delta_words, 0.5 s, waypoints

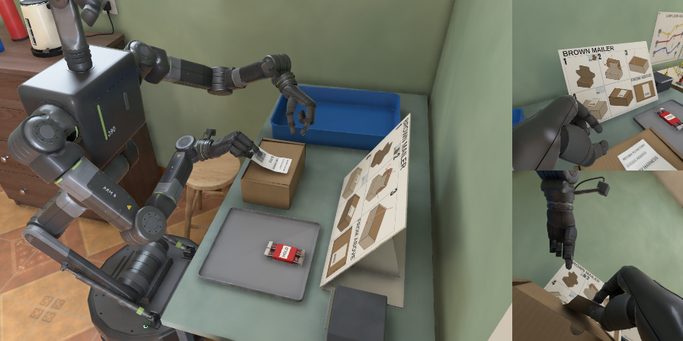R -35 716 946, 86 43 -29, 40 -91 -13, 0, tips 16 41 124, 17 52 125, 6 45 63, -10 43 56, -22 42 51. L 92 663 987, -16 79 -59, -89 14 43, 5, tips 15 -33 124, 16 -61 126, 6 -44 75, -10 -40 66, -22 -39 60. Base. Camera 1617, -3 63 77, 100 5 0

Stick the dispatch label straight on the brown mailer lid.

R right 5 away 2 cw 2t501506498i501492497m500499501r500500500l500500500 L right 0 tipaway 0 close 1t500500499i500500499m500500500r500500500l500501500 B500500500
